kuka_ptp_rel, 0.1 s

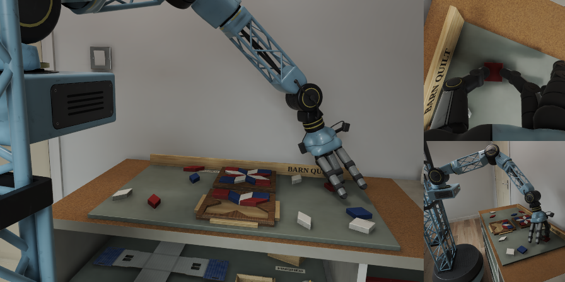R joints 8 72 -37 78 47 22 98, 790 -493 46, 18 -39 -90, -91 -42 0, 21, tips 0 -22 176, 30 120 161, 0 22 179, -30 119 162. Torso joints 634. Camera -352 -446 391, 93 29 -21, 30 -95 2

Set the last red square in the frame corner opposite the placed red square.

GRIP(5.8)
SET_ring({ring_x 0.0, ring_y -2.2, ring_z 1.6})
